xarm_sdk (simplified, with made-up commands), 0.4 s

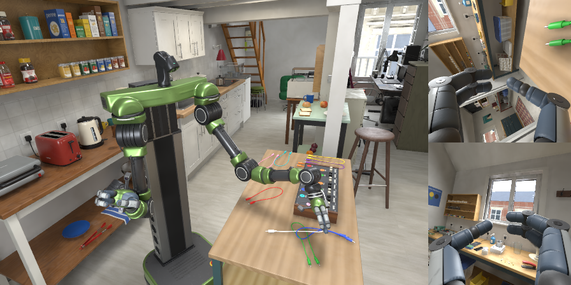R 505 -468 449, 69 -52 50, -68 -70 22, 21, tips 0 -19 129, 12 18 131, -12 18 131. L 825 195 146, 70 -64 -33, -4 43 -90, 21, tips 0 20 130, 12 -19 130, -12 -19 130. Base. Camera 1173 -615 877, -72 57 -39, 64 77 -5
right.set_servo_cartesian([504.7, -468.4, 449.3, 23.7, -56.6, 115.5])
right.set_gripper_position(140)
right.move_thumb(0.0, -19.5, 129.3)
right.move_index(11.5, 18.4, 130.7)
right.move_middle(-11.5, 18.4, 130.7)
left.set_servo_cartesian([825.0, 195.1, 146.1, -110.1, 16.0, -138.2])
left.set_gripper_position(143)
left.move_thumb(0.0, 19.6, 129.5)
left.move_index(11.5, -18.9, 130.3)
left.move_middle(-11.5, -18.6, 130.3)
base.move(0.0, 0.0, 0.0)

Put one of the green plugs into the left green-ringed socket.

right.set_servo_cartesian([504.7, -468.5, 449.2, 23.7, -56.6, 115.4])
right.set_gripper_position(141)
right.move_thumb(0.0, -20.3, 129.4)
right.move_index(11.5, 18.1, 130.9)
right.move_middle(-11.5, 18.1, 130.9)
left.set_servo_cartesian([820.3, 164.2, 116.3, -127.3, 27.1, -159.5])
left.set_gripper_position(142)
left.move_thumb(0.0, 20.0, 129.3)
left.move_index(11.5, -19.6, 130.9)
left.move_middle(-11.5, -19.1, 130.5)
